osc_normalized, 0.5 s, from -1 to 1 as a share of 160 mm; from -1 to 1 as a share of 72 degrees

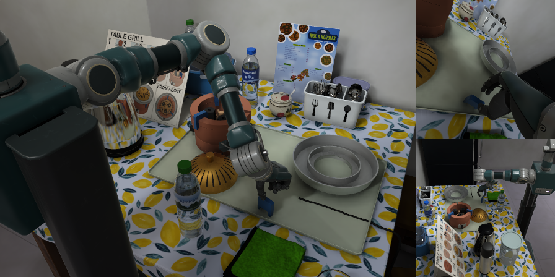R -196 -479 84, 0 0 -100, -13 -99 0, 28, tips 15 25 124, 24 68 126, 7 68 126, -10 40 66, -21 39 59. Base. Camera -560 183 845, 53 -60 -60, -77 -63 -4

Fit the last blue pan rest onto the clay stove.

[0.036, 0.032, -0.149, -0.002, -0.004, -0.011, 0.61, -0.001, 0.033, 0.000, 0.000, -0.044, -0.006, 0.000, -0.038, -0.006, 0.000, 0.000, 0.000, 0.000, 0.000, 0.000, 0.000, 0.000, 0.000]
